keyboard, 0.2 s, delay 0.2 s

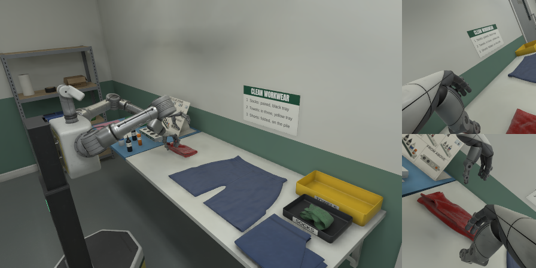R -253 764 1654, 4 100 3, 76 -5 64, 43, tips 14 21 134, 25 80 135, 6 80 135, -11 81 131. L -171 677 1825, 46 88 -11, -88 45 -15, 70, tips 12 -8 134, 25 -94 136, 6 -95 135, -11 -95 132. Base. Camera 851, -2 38 92, 100 6 0

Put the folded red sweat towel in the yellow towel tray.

L> a27 f18 w3 k1 q7 j6
